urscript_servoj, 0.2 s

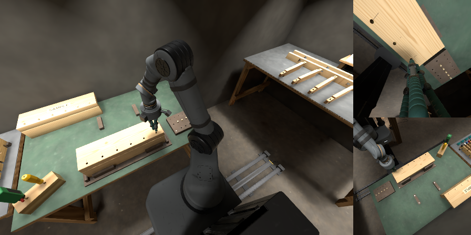R joints 35 -56 25 124 -9 37 -79, 471 22 188, 0 0 -100, 100 1 0, 8. Torso joints 859. Base. Camera 6 132 867, 55 -30 -78, -48 -88 0
servoj([0.6104, -0.9860, 0.4282, 2.1577, -0.1621, 0.6464, -1.3746])
rq_move(238)
set_torso([0.859])
set_base([0.000, 0.000, 0.0000])

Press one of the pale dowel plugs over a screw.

servoj([0.6152, -0.9957, 0.4904, 2.1728, -0.1378, 0.5572, -1.3462])
rq_move(255)
